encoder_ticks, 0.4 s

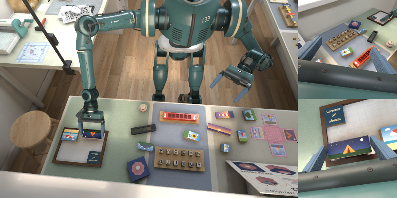R joints -60 127 13 84 -124 6 72, 581 -485 49, 67 -5 -74, -5 -100 2, 98. L joints 23 44 -11 138 -121 63 -5, 446 131 254, 68 -65 -34, -73 -64 -22, 110. Torso joints 307. Base. Camera 870 -164 907, -50 -4 -86, -4 100 -2
1367,3497,2192,3003,636,2115,2866,98,2307,2544,1923,3613,671,2761,1987,110,307,0,0,2048

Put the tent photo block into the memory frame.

1350,3479,2228,3012,614,2140,2866,91,2307,2544,1924,3613,671,2761,1987,110,307,0,0,2048
